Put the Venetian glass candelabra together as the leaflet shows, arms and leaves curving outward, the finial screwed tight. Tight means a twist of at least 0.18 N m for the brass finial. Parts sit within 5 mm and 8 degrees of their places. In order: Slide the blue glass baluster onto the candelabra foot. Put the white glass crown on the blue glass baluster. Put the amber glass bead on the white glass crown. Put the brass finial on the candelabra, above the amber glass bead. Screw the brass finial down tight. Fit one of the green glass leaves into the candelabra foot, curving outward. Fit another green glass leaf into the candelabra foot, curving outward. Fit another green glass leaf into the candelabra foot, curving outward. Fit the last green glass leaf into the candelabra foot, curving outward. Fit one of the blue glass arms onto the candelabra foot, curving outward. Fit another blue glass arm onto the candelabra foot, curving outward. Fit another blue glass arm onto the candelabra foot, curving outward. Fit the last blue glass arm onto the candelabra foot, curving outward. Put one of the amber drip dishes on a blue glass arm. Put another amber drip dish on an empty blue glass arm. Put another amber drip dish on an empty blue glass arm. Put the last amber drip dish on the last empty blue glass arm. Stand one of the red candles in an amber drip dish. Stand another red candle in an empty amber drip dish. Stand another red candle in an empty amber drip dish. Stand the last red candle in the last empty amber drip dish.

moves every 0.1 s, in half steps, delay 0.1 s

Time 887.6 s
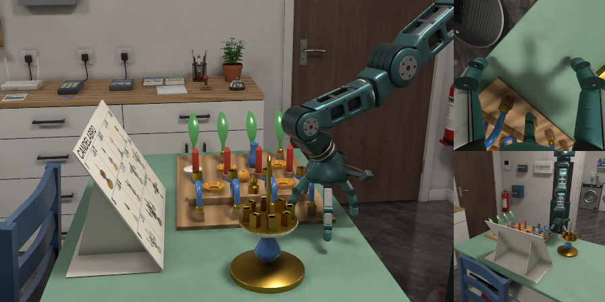C519 R557634519500600500410500457148t500416653i573542653m427542653e595551540

hold
R496498491495500503500t500506500i495497500m505497500
R488496476487502507500t500512500i490494500m510494500
R476488466477498509500i490494500m510494500
R461476462470492513500t500509500i491495500m509495500
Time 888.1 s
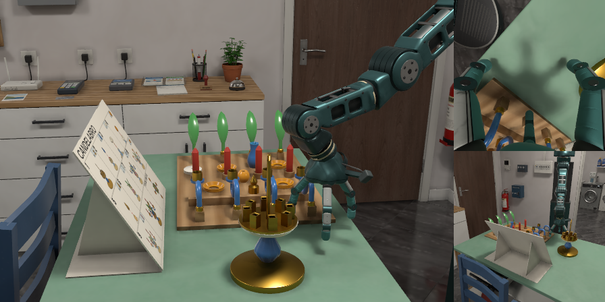C519 R555634515497600494410495458135t500424653i566538653m434538653e596553541

R451462466469486517500t500506500i491495500m509495500
R448452471469482519500t500505500i491495500m509495500
R450446478471478519500t500505500i491495500m509495500
R451444484474476520500t500507500i491495500m509495500
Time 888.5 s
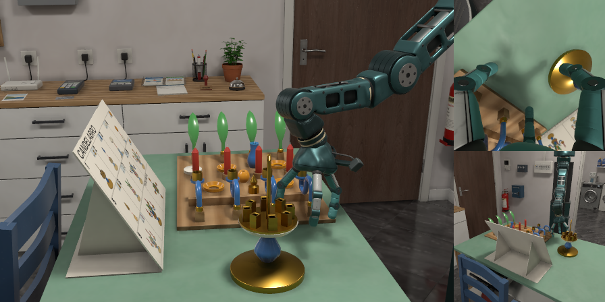C519 R545625508487595472416475451113t500433653i555532653m445532653e596556544

R452442488476474522500t500508500i490495500m510495500
R455440492478474521500t500508500i490494500m510494500
R458438497482472520500t500508500i490494500m510494500
R462436502484470522500t500508500i490494500m510494500
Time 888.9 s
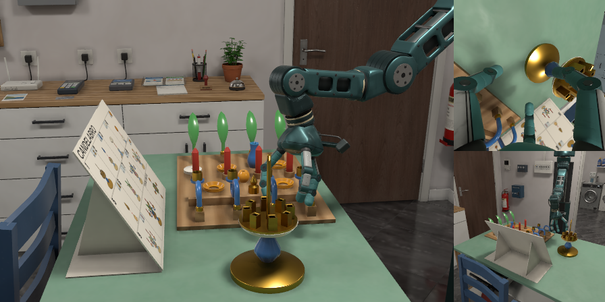C519 R535613505481587454431455443090t500442653i544526653m456526653e595557547

R465438508487470523500t500508500i490494500m510494500
R470440513489470523500t500508500i489494500m511494500
R473442516491468523500t500511500i489494500m511494500
R476442520493468522500t500512500i495497500m505497500
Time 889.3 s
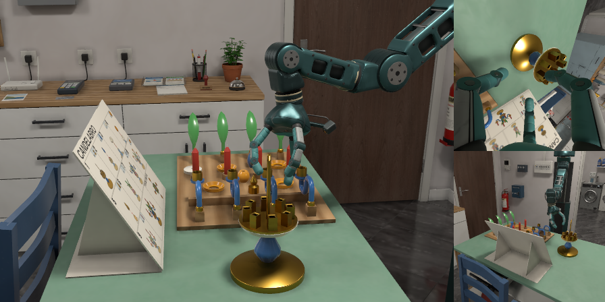C519 R529600507479579442453440435066t500451653i532519653m468519653e594556550

R479444523495468522500t500512500i495497500m505497500
R484448528497468521500t500512500
R487452532501466522500t500507498i489494496m511494496
R491456535503466522500t500502500i499500500m501500500
